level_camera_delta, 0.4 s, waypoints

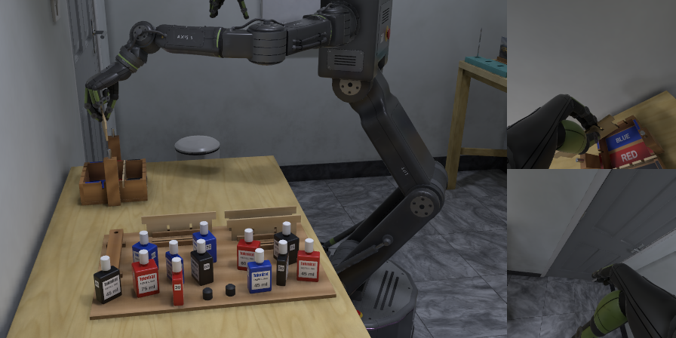R -79 226 1906, 0 100 0, -93 0 36, 96, tips 15 -12 123, 21 106 124, 4 106 125, -13 107 122, -28 104 102. L -375 407 1377, -7 100 -5, 95 8 31, 0, tips 15 -40 124, 23 -54 125, 6 -54 126, -10 -43 56, -22 -42 51. Base. Camera 611, 0 37 93, 100 0 0

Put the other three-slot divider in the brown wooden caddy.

R500500500t500500500 L485566512500513500500t501489496i499506498m500506498r500500500l500500500 B500500500
